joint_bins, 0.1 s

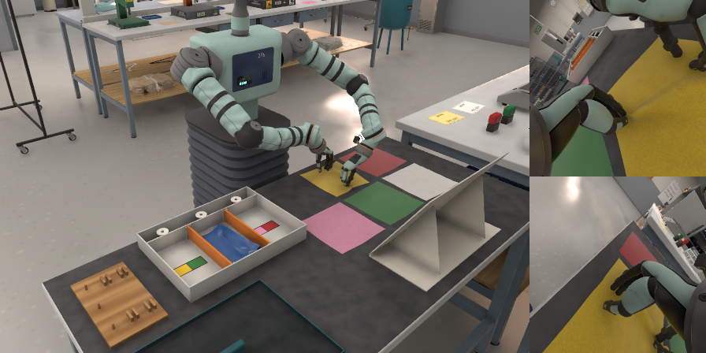R joints 62 5 -89 83 62 -47 25, 284 182 12, 0 -1 -100, 5 100 -1, 20, tips 12 21 105, 18 54 105, 3 54 105. L joints 39 49 -56 87 112 -65 -50, 417 173 11, 0 -1 -100, 5 100 -1, 1, tips 14 -35 102, 18 -47 104, 3 -51 104. Torso joints 316. Base. Camera 1305 -984 856, -66 56 -50, 65 76 0

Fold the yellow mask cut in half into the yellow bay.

128 128 128 128 128 128 128 64 128 129 128 128 128 128 128 128 128 128 128 128 128 128 128 128 0 128 128 128 128 128 128 128 129 127 128 128 128 128
